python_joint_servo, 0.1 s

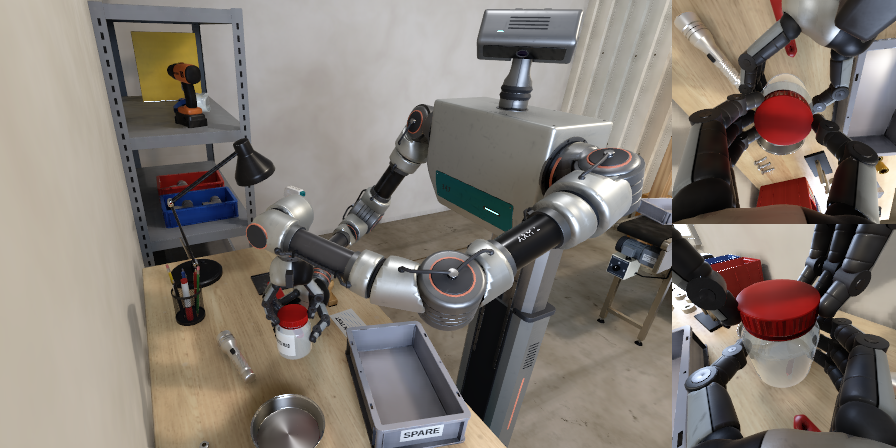R joints 14 26 -39 94 -118 17 -125, 575 -19 135, 67 69 -26, 72 -70 0, 71, tips 0 -48 145, 23 42 147, 0 41 147, -23 40 147. L joints 68 7 -68 68 -117 98 -150, 580 -15 193, 0 0 -100, -91 43 0, 61, tips 0 39 144, 23 -31 146, 0 -39 147, -23 -33 146. Torso joints 885. Base. Camera 811 666 757, -39 -81 -43, -90 43 3
right.servo_j([0.240, 0.457, -0.679, 1.640, -2.051, 0.289, -2.180])
right.gripper.move(0.071)
right.move_thumb(0.000, -0.048, 0.145)
right.move_index(0.023, 0.042, 0.147)
right.move_middle(0.000, 0.041, 0.147)
right.move_ring(-0.023, 0.040, 0.147)
left.servo_j([1.189, 0.117, -1.192, 1.184, -2.051, 1.713, -2.622])
left.gripper.move(0.061)
left.move_thumb(0.000, 0.039, 0.144)
left.move_index(0.023, -0.031, 0.146)
left.move_middle(0.000, -0.039, 0.147)
left.move_ring(-0.023, -0.033, 0.146)
torso.move(0.885)
base.move(0.000, 0.000, 0.000)

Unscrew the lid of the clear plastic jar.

right.servo_j([0.240, 0.458, -0.680, 1.641, -2.052, 0.289, -2.178])
right.gripper.move(0.057)
right.move_thumb(0.000, -0.024, 0.142)
right.move_index(0.023, 0.026, 0.145)
right.move_middle(0.000, 0.026, 0.145)
right.move_ring(-0.023, 0.026, 0.145)
left.servo_j([1.184, 0.115, -1.182, 1.184, -2.060, 1.719, -2.495])
left.gripper.move(0.046)
left.move_thumb(0.000, 0.016, 0.140)
left.move_index(0.023, -0.024, 0.145)
left.move_middle(0.000, -0.022, 0.144)
left.move_ring(-0.023, -0.022, 0.145)
